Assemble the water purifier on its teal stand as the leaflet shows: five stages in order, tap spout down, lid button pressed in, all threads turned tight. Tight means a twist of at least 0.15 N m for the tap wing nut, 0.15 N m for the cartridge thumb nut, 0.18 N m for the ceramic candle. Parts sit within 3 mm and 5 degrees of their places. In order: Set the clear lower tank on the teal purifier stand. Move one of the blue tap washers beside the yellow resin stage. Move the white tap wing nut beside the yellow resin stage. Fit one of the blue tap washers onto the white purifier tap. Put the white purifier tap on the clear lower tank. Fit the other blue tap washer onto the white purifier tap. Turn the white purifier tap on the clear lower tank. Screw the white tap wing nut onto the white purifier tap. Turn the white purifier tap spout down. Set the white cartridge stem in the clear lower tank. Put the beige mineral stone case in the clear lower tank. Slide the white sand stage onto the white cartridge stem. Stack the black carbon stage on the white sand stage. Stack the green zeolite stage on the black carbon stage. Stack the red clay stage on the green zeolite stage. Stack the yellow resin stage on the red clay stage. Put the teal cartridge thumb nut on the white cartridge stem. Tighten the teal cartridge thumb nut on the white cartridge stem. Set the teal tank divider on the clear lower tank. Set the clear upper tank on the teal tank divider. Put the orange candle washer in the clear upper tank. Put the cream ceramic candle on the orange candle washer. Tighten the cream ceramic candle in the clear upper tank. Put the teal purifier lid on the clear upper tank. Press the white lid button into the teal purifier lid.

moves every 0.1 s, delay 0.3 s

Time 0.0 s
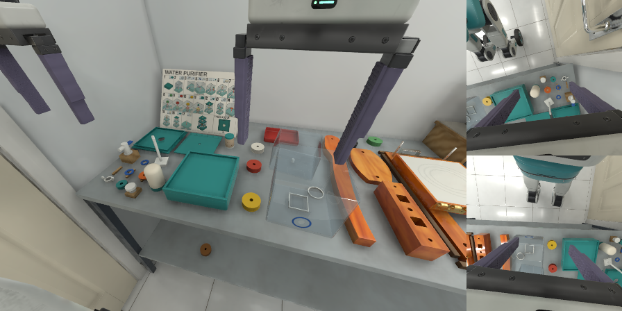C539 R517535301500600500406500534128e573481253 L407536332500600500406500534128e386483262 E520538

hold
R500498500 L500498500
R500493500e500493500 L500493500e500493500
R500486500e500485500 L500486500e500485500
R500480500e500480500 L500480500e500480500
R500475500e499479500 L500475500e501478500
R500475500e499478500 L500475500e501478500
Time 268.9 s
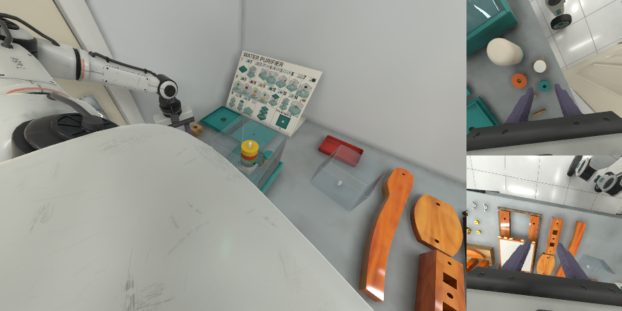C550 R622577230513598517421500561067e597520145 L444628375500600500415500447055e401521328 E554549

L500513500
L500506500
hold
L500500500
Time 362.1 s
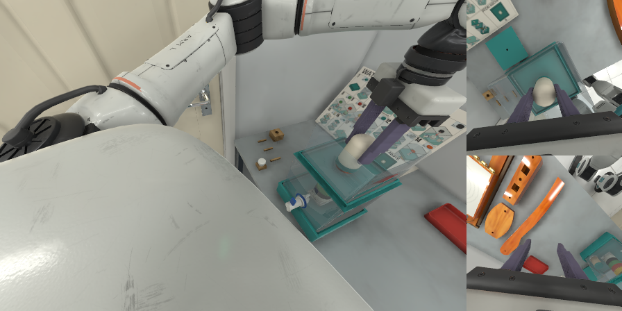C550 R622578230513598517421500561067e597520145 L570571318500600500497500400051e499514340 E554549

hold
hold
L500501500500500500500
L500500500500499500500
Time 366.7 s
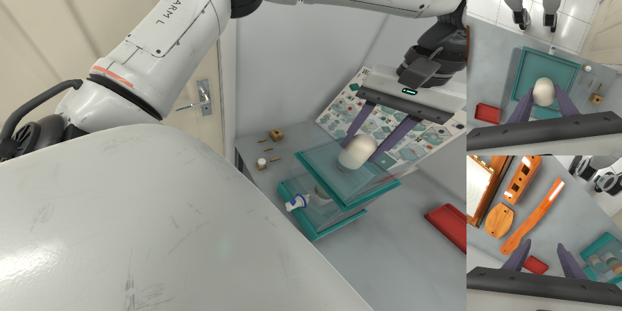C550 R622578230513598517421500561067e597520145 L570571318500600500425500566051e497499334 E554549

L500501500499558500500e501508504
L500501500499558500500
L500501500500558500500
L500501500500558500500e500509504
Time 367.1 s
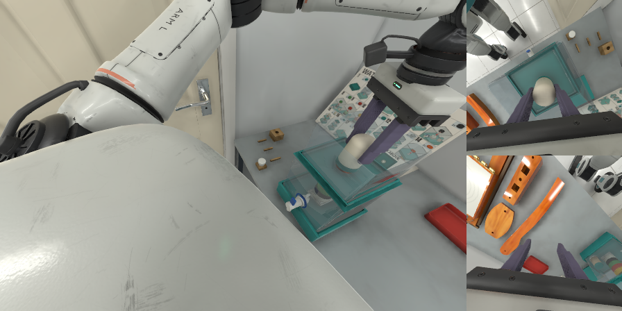C550 R622578230513598517421500562067e597520145 L570571318500600501511499599051e497502336 E554549

L500501500499557500500
L500501500499558501500e501507502
L500501500500558501500
L500501500500558500500
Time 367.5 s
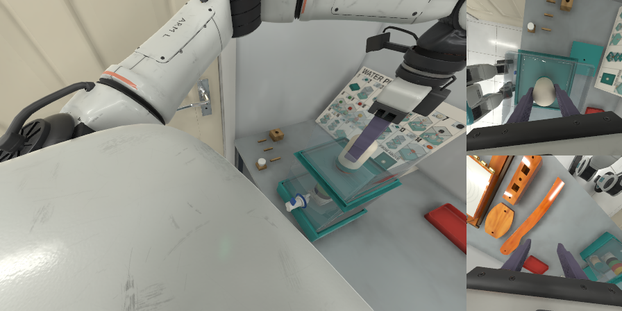C550 R622578230513598517421500561067e597520145 L570571317500600501577499564051e497506338 E554549

L500501500500558500500e501507502
L500501500500558500500
L500501500499558501500e503505500
L500501500499557501500
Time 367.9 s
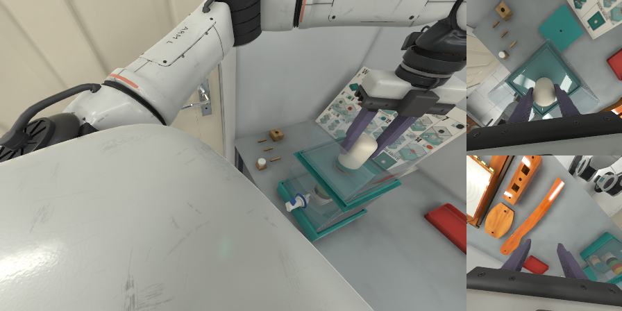C550 R622578230513598517421500561067e597520145 L570571318500600500596500471051e498510339 E554549

L500501500500551500500
L500501500500543500500e500504501
L500501500500532500500
L500501500500521500500
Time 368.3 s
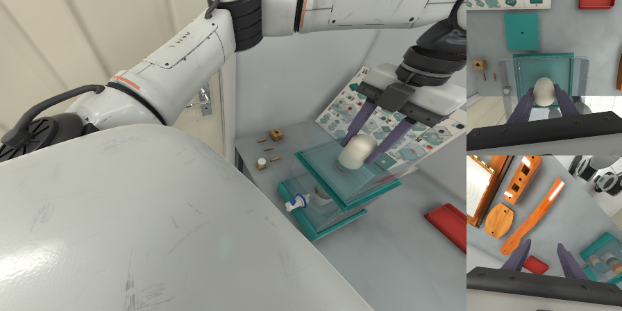C550 R622578230513598517421500562067e597520145 L570571318500600500549500413051e499512340 E554549

L500501500500511500500
hold
hold
L500501499500500500512
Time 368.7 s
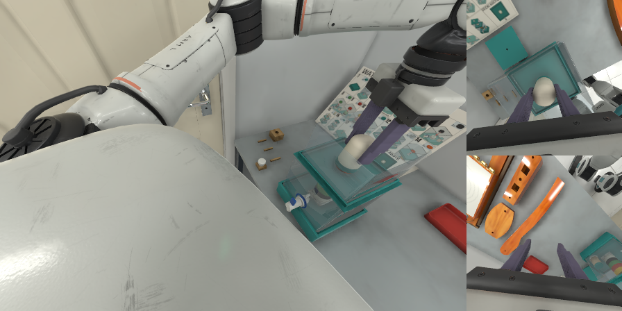C550 R622578230513598517421500562067e597520145 L570571318500600500499500400051e499514340 E554549

hold
hold
hold
hold
hold
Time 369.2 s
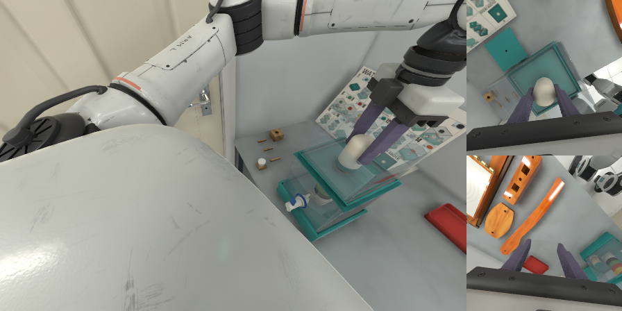C550 R622578230513598517421500562067e597520145 L570572317500600500497500400056e499514340 E554549

L500499501500498500500
L500499501500492500500
L500499500500484500500
L500499500500473500500e499495499
L500500500500463500500
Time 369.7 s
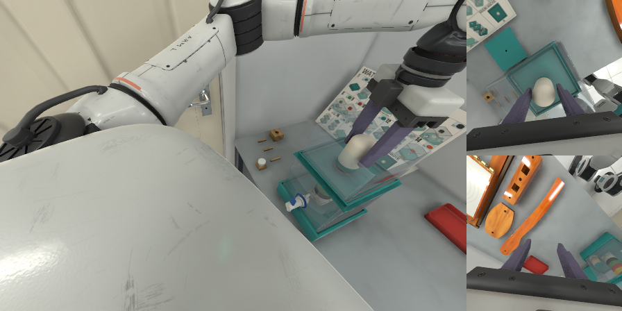C550 R622578230513598517421500562067e597520145 L570572317500600500498500400063e499514340 E554549

L500500500500453500500
L500500500500446500500e498493499
L500500500501443500500
L500499500501442500500
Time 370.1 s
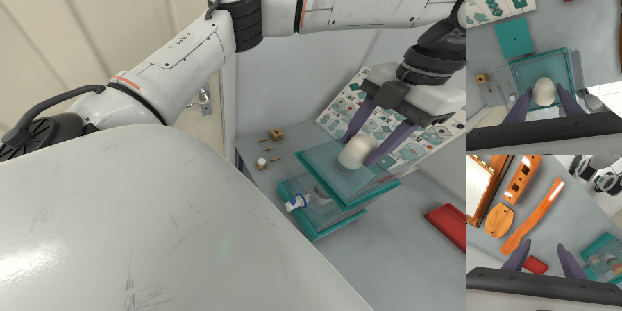C550 R622578230513598517421500562067e597520145 L570571318500600500529500404063e499513340 E554549

L500500500500442500500e499493498
L500500500500442500500
L500500500500442500500e498492498
L500500500500443500500
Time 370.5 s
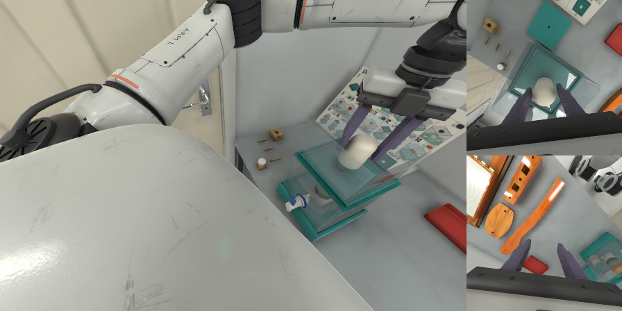C550 R622578230513598517421500562067e597520145 L570571318500600500589500455063e498510339 E554549

L500500500501443500500e501491496
L500500500501442500500
L500500500500442500500e500491496
L500500500500442500500
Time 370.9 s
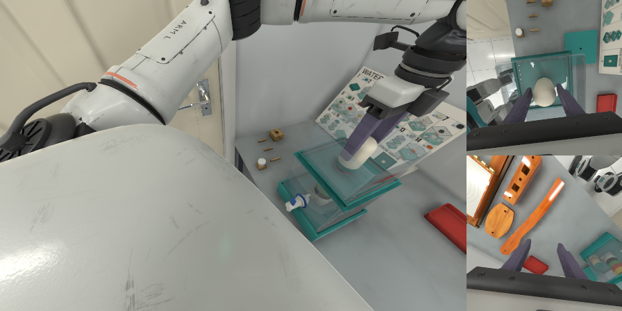C550 R622578230513598517421500562067e597520145 L570571318500600500591500540063e497507338 E554549

L500500500500442500500
L500500500500442500500e499490495
L500500500500443500500
L500499500500444500500
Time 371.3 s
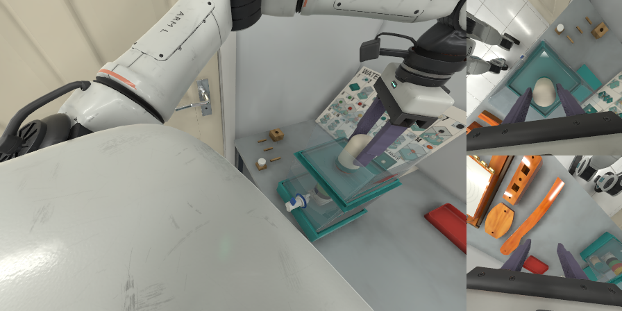C550 R622578230513598517421500561067e597520145 L570571318500600501517499599063e497503337 E554549

L500500500500449500500e500491495
L500500500500457500500
L500500500500468500500
L500500500500479500496
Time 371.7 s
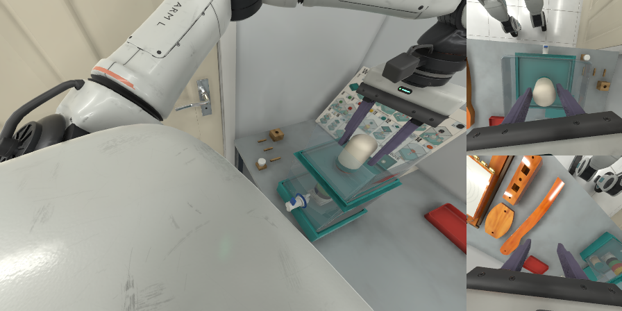C550 R622578230513598517421500562067e597520145 L570571318500600500444499583063e497499335 E554549

L500500500500490500500
L500500500500497500500
hold
L500500500500500500496
